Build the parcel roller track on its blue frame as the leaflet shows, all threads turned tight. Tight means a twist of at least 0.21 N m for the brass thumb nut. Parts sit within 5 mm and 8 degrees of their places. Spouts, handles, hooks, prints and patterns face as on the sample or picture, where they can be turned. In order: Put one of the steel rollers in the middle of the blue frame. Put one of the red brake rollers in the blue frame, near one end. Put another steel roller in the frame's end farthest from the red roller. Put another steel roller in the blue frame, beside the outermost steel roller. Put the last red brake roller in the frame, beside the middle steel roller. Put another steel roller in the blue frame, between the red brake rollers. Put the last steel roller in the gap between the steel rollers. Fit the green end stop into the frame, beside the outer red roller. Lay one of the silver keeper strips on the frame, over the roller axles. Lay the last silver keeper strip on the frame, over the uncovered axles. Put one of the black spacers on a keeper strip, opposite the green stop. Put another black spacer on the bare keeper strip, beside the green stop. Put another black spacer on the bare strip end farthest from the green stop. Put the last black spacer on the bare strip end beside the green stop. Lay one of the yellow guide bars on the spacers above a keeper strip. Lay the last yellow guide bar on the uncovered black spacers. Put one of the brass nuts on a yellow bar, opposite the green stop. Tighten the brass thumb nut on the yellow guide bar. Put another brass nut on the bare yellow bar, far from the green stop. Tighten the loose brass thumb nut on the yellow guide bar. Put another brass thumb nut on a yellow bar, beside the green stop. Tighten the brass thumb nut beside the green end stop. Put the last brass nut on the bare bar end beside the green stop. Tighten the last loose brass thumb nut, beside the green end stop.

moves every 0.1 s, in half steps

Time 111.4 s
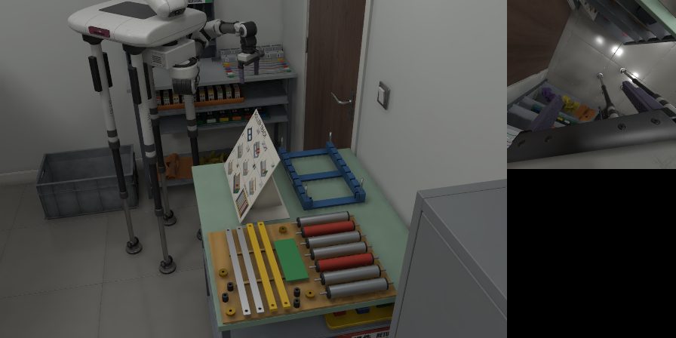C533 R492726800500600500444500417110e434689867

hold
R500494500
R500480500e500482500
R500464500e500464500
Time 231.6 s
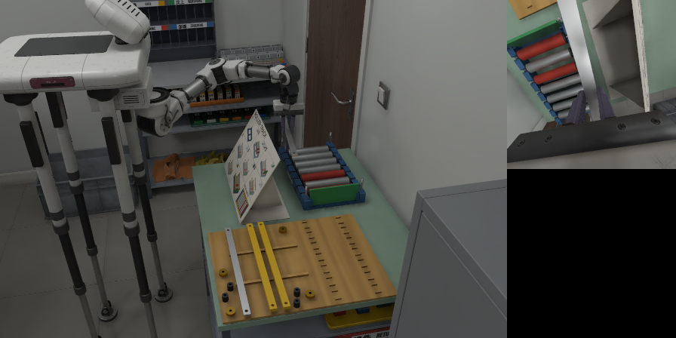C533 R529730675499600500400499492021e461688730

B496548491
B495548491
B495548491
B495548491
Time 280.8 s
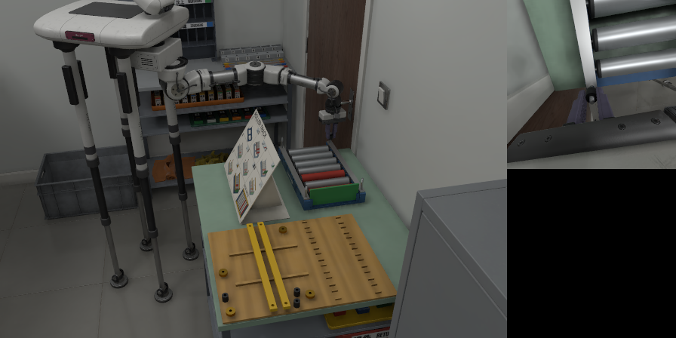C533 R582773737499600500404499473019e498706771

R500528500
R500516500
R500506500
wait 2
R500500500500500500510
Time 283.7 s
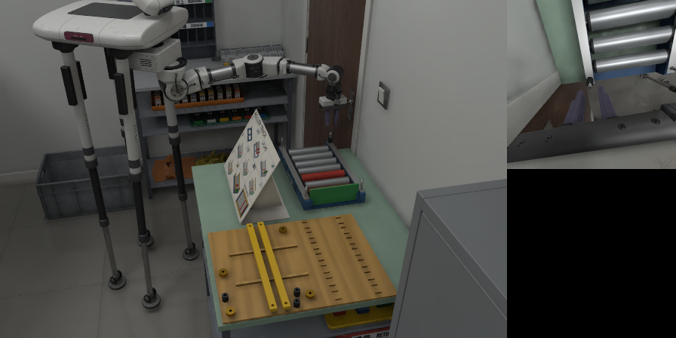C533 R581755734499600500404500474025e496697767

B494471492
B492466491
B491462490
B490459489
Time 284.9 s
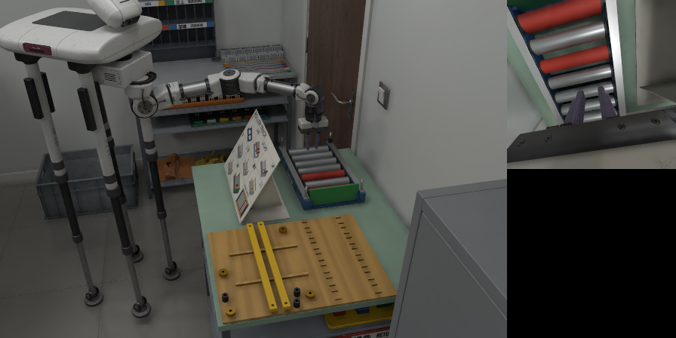C533 R554755683500600501402500481025e473697723

B502496501
B506493502
B510486502
B514480503
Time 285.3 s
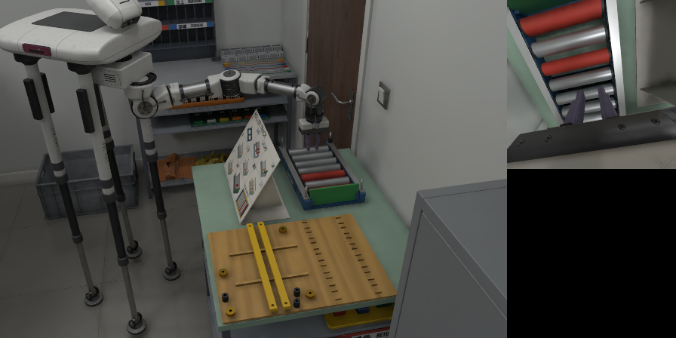C533 R555755681500600500402500480025e474697720

B518474505
B522470506
B525465506
B527462506
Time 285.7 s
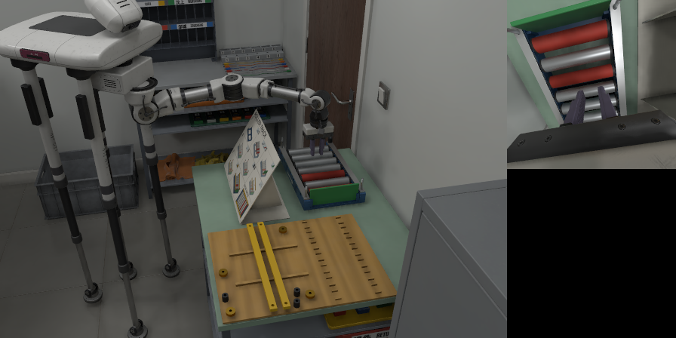C533 R558755672500600500402500479025e477697708

B529459507
B531458508
B532457509
B531456508
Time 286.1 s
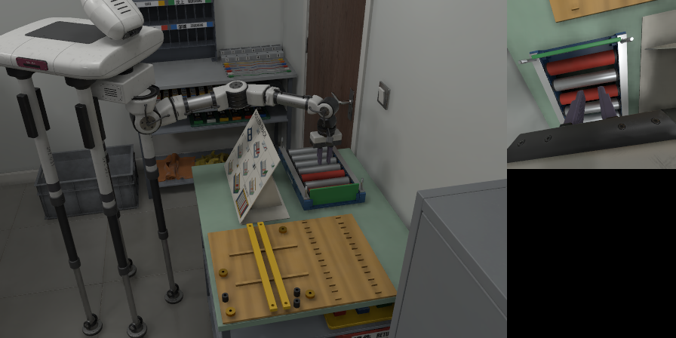C533 R565755654500600500403500477025e482697690

B531456508
B530458508
B529460507
B527463507
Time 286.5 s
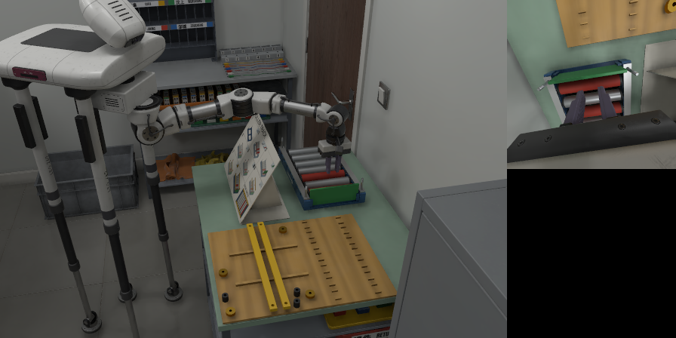C533 R571755638500600500403500475025e487697672

B524466506
B521471505
B517476504
B514481504
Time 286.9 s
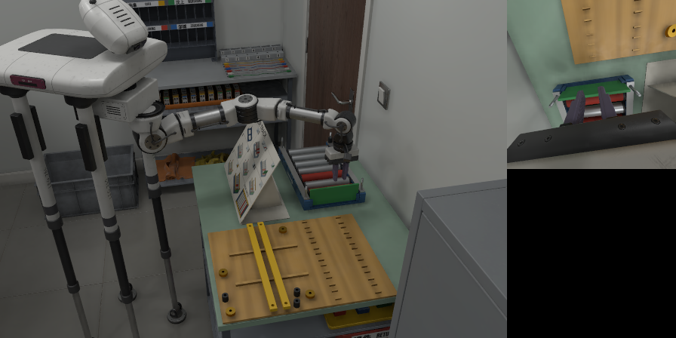C533 R575755626500600501404500473025e491697660

B510486503
B506492501
hold
hold
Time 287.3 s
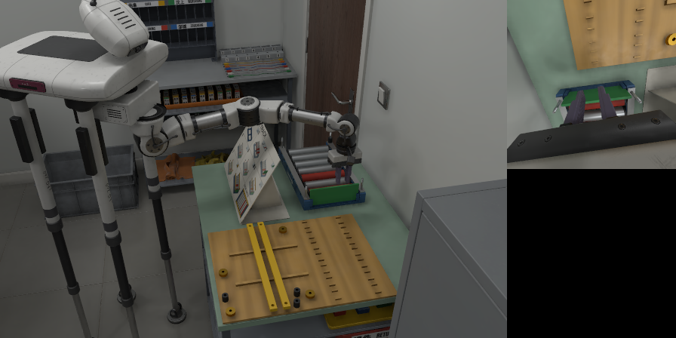C533 R577755622500600501404500473025e492697656

hold
hold
hold
R493500483500498500506
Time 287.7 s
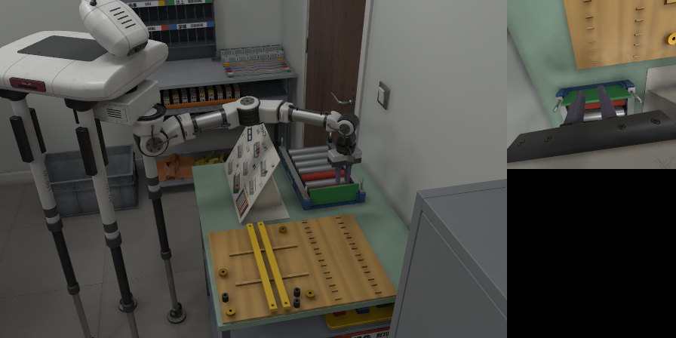C533 R576755623500600500404500473025e492697656

R483500466500496500500
R471500438500492500500
R461500416500488500500e500490496
R455500401500486500500e502490487
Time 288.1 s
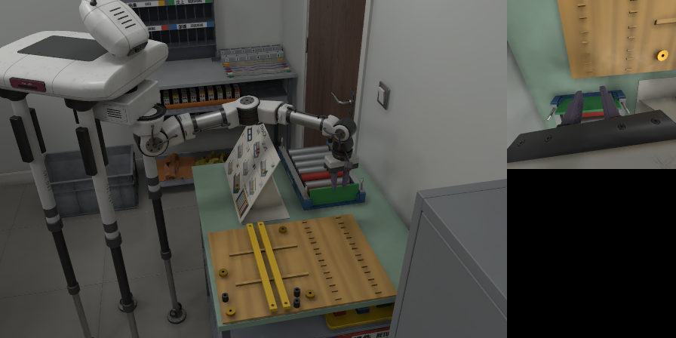C533 R572755614500600500405500469031e492696656

R454502400500486500500e505488479
R453504398500486500500
R453504398500488500500
R453504398498488501500
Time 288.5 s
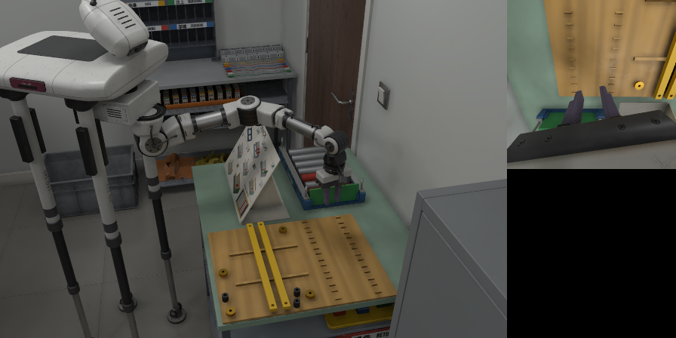C533 R563755593500600501409501459031e493695651

R452506401498486501500e512496455
R452508401501486502500e509496450
R454508400500486500500e509496445
R453512398500488500500e506500444
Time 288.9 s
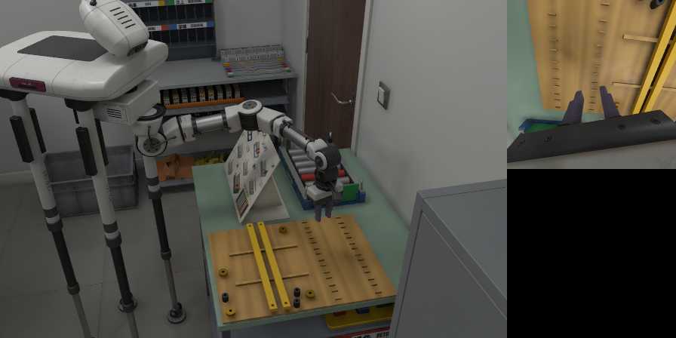C533 R551757570500600501414500450031e495695641

R454514400500488500500
R454516400500486500500
R455520401500486500500e502510433
R455524401500486500500e499510428
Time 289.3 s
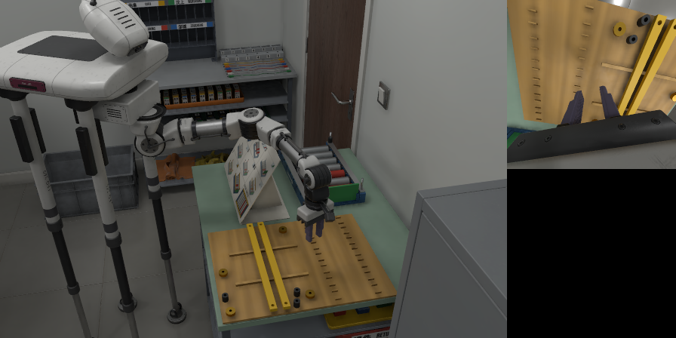C533 R543760551500600501418501442031e496696627

R454530404500486500500e496514427
R456540408498486501500e495520428
R458548411498488501500
R465560423500488500500
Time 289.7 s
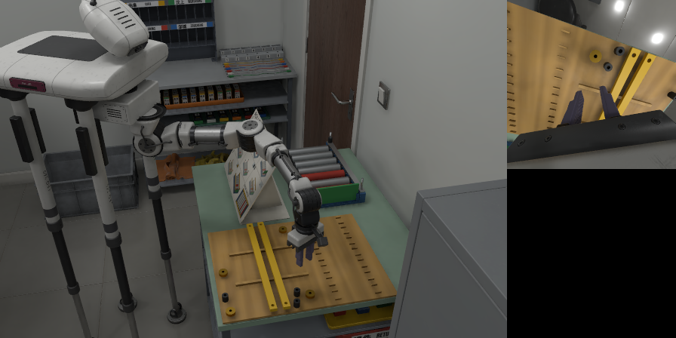C533 R534767532500600500424500435031e495700612

R471570438500488500500
R482562460499490498500
R490546478499494498500
R497524490499496498500
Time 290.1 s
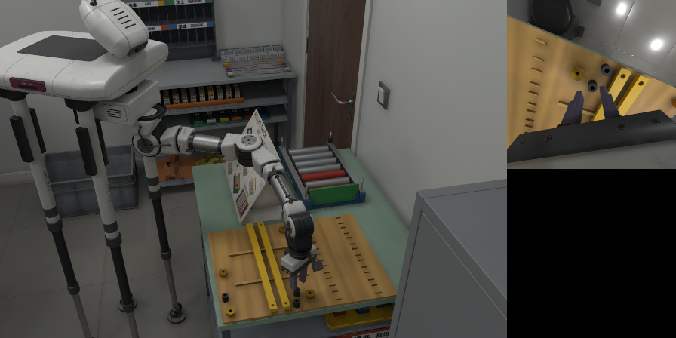C533 R528780520500600501430501429031e493708603

hold
R500500500
hold
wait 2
R500508500
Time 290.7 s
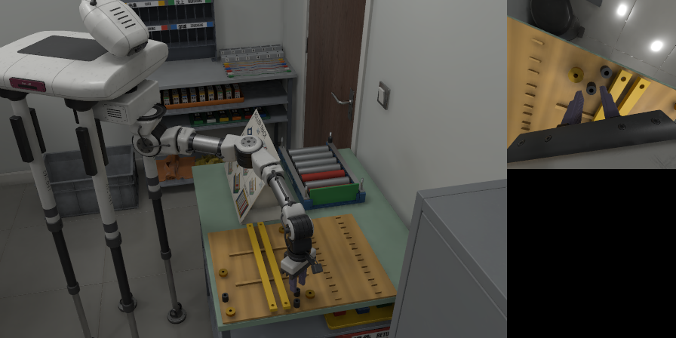C533 R528782520501600500430501428031e493708603

R500516500
R498528501
R498532501e499512498
R500528500e498506496
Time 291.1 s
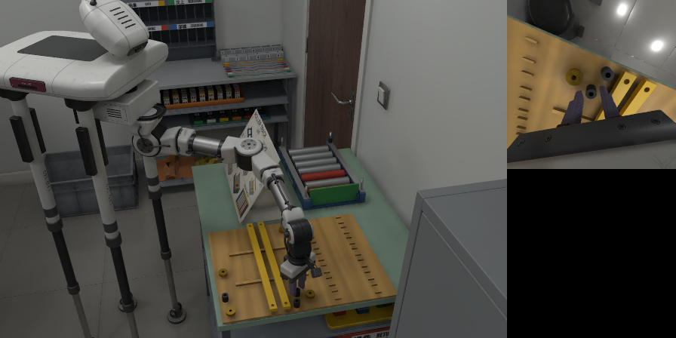C533 R528787520501600501430501428031e493711602

R502518499
R500508500
hold
hold
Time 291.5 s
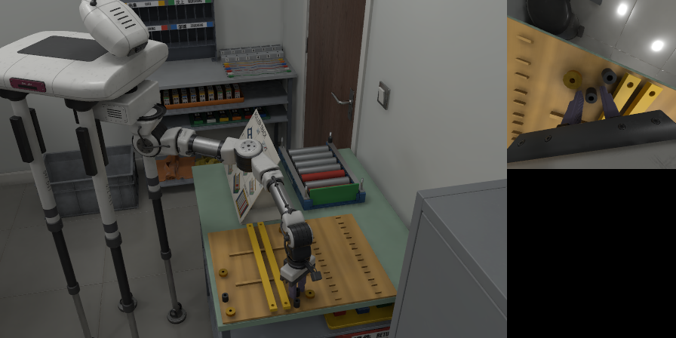C533 R528789520501600500430501428031e493711602

R500500500500500500479
R500500500
hold
hold
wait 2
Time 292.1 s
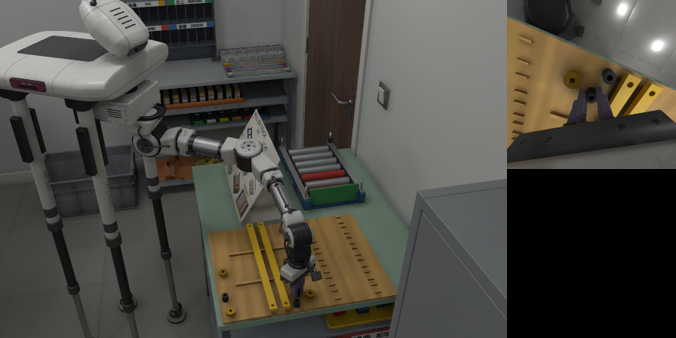C533 R528789520501600501430501428018e493711602

hold
hold
R500488500
R501472502
R505446509500498500500
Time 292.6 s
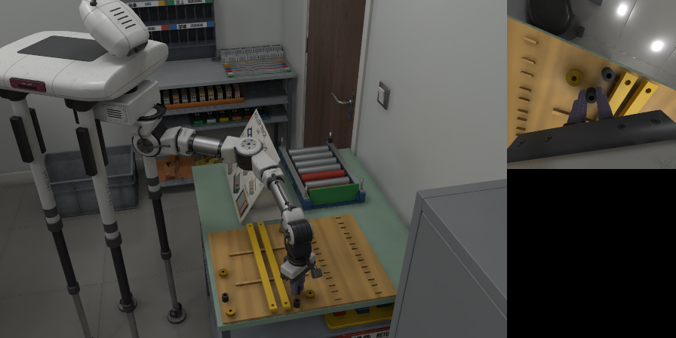C533 R528785520501600500430501428018e493710602

R508428523
R517418543500496500500e511452544
R524424564501494502500e511452558
R530438579501492502500e510462572
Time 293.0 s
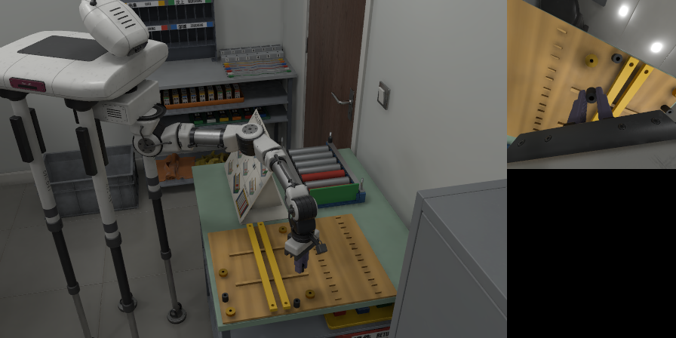C533 R532769530500600501433501426018e495701611

R531452590501492502500e508470580
R532464596500494500500e505474584
R531470602500494500500e502478586
R530474604500494500500e497480586
